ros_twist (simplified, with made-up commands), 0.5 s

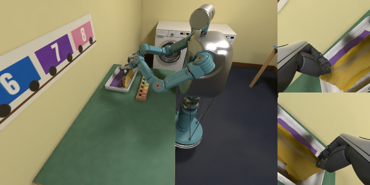R 630 -131 119, 17 0 -98, 98 -1 17, 0, tips 15 35 125, 21 49 125, 4 51 125. L 637 63 123, 17 0 -98, -98 2 -17, 0, tips 15 -39 125, 23 -50 126, 5 -49 126. Base. Camera 285 1032 818, 17 -73 -66, -97 -23 1

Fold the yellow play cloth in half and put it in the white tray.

right_twist: {linear: {x: 0.029, y: -0.001, z: -0.019}, angular: {x: 0.00, y: 0.00, z: 0.00}}
right_gripper: {position: 0.000}
right_thumb: {thumb_x: 0.000, thumb_y: 0.000, thumb_z: 0.000}
right_index: {index_x: 0.000, index_y: 0.000, index_z: 0.000}
right_middle: {middle_x: 0.000, middle_y: 0.000, middle_z: 0.000}
left_twist: {linear: {x: 0.035, y: 0.000, z: -0.014}, angular: {x: 0.00, y: 0.00, z: 0.00}}
left_gripper: {position: 0.000}
left_thumb: {thumb_x: 0.000, thumb_y: 0.000, thumb_z: 0.000}
left_index: {index_x: 0.000, index_y: 0.000, index_z: 0.000}
left_middle: {middle_x: 0.000, middle_y: 0.000, middle_z: 0.000}
cmd_vel: {linear: {x: 0.000, y: 0.000}, angular: {z: 0.000}}
